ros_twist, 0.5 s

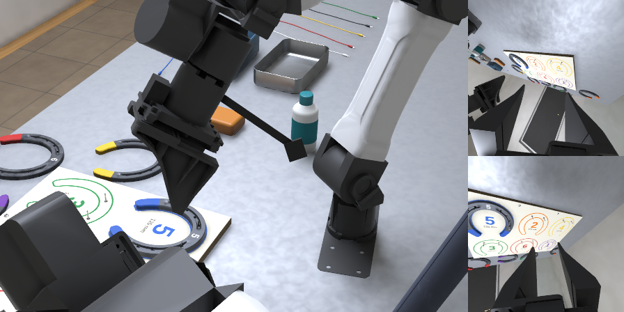R 250 -113 145, 42 38 -82, -41 89 20, 42. L 224 149 158, 41 -63 -66, 64 71 -28, 75. Camera 26 525 649, 20 -81 -55, -97 -24 0

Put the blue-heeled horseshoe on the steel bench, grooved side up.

right_twist: {linear: {x: 0.076, y: -0.059, z: -0.069}, angular: {x: -0.19, y: -0.06, z: -0.56}}
right_gripper: {position: 0.042}
left_twist: {linear: {x: 0.000, y: 0.000, z: 0.000}, angular: {x: 0.00, y: 0.00, z: 0.00}}
left_gripper: {position: 0.075}
